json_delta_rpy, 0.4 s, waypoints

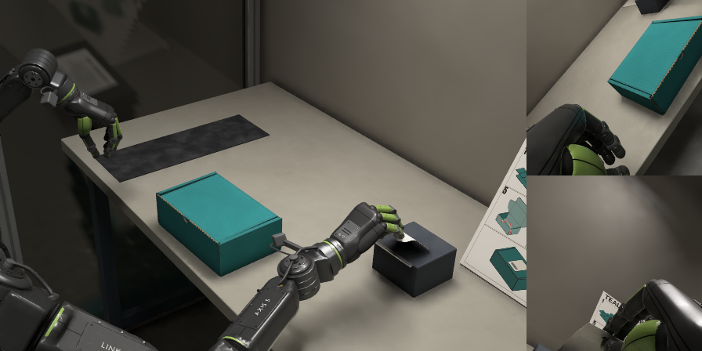R 743 -330 145, 90 -4 -42, 42 -3 91, 0, tips 15 39 124, 21 51 126, 4 52 125, -13 48 121, -27 49 109. L 449 239 153, 1 -1 -100, -90 43 -1, 7, tips 15 -36 125, 21 -58 125, 4 -59 125, -12 -59 122, -28 -61 110. Base. Camera -189 -1136 960, 53 68 -50, 79 -62 1

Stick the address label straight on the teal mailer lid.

{"right": {"position": {"x": -1.6, "y": -0.2, "z": 30.0}, "rotation": {"roll": 0.0, "pitch": 0.1, "yaw": 0.0}, "thumb": {"thumb_x": 0.8, "thumb_y": 4.6, "thumb_z": -1.4}, "index": {"index_x": 0.0, "index_y": -3.5, "index_z": -1.0}, "middle": {"middle_x": 0.2, "middle_y": -1.3, "middle_z": -0.7}, "ring": {"ring_x": 0.0, "ring_y": -0.2, "ring_z": -0.1}, "little": {"little_x": -0.1, "little_y": 0.0, "little_z": 0.0}}, "left": {"position": {"x": -0.1, "y": 0.0, "z": -0.1}, "thumb": {"thumb_x": 0.1, "thumb_y": 0.3, "thumb_z": 0.1}, "index": {"index_x": 0.0, "index_y": -0.2, "index_z": 0.1}, "middle": {"middle_x": 0.0, "middle_y": 0.2, "middle_z": 0.0}, "ring": {"ring_x": 0.0, "ring_y": 0.1, "ring_z": 0.0}, "little": {"little_x": -0.1, "little_y": -0.3, "little_z": 0.0}}, "base": {"forward": 0.1, "left": 0.0, "turn_left": 0.0}}
